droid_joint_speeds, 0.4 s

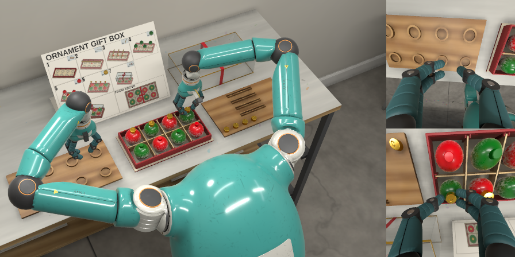R joints 135 63 -96 107 110 -78 -21, 485 -110 82, 0 2 -100, 0 100 2, 22, tips 0 -21 146, 12 18 146, -12 18 147. L joints 118 95 -70 120 -72 97 -37, 430 300 132, 1 4 -100, 0 -100 -4, 23, tips 0 21 145, 12 -19 146, -12 -19 147. Torso joints 361. Base. Camera -585 524 1543, 53 -33 -79, -47 -88 5

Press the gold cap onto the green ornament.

[0.03, 0.04, 0.02, 0.00, 0.03, -0.05, -0.03, 0.81, 0.000, 0.003, 0.000, 0.000, 0.000, 0.000, 0.000, 0.000, 0.000, 0.00, 0.00, 0.00, 0.00, 0.00, 0.00, 0.00, 0.82, 0.000, 0.000, 0.000, 0.000, 0.000, 0.000, 0.000, 0.000, 0.000, 0.000, 0.000, 0.000, 0.000]
